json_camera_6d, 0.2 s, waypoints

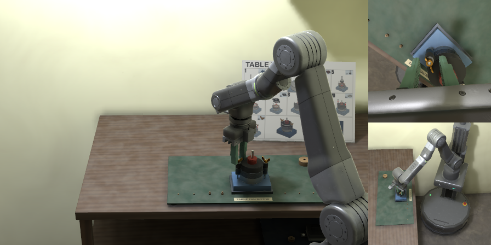R 173 113 1946, 0 89 46, 67 -34 65, 31. Camera 1965, 0 -89 -46
{"arm": {"position": [0.173, 0.113, 1.946], "rotation": [-0.738, -0.308, 0.600, 0.675, -0.341, 0.655], "gripper": 0.031}}

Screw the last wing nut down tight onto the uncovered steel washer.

{"arm": {"position": [0.173, 0.113, 1.946], "rotation": [-0.776, -0.287, 0.562, 0.631, -0.358, 0.689], "gripper": 0.031}}
